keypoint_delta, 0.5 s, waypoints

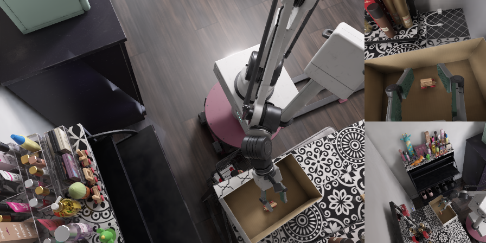R 333 1182 65, 38 66 -65, -87 0 -50, 46. Camera 2118, 0 96 29, 100 0 0

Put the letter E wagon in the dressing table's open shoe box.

R481443512523499507459498482
